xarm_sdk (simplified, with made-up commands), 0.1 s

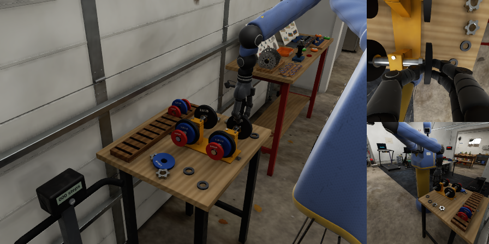R 594 -230 151, 0 -1 -100, 18 -98 1, 9, tips 0 -16 176, 15 15 178, -15 15 178. Base. Camera -74 807 831, 61 -62 -50, -71 -70 1
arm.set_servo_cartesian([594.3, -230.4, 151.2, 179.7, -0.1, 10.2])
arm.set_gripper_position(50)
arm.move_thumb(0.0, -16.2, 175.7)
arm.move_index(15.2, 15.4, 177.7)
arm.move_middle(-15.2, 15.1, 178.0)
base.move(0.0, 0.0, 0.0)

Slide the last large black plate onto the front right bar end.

arm.set_servo_cartesian([592.1, -224.6, 151.4, 180.0, -0.1, 10.2])
arm.set_gripper_position(0)
arm.move_thumb(0.0, -11.2, 173.7)
arm.move_index(15.2, 11.4, 175.7)
arm.move_middle(-15.2, 11.1, 176.0)
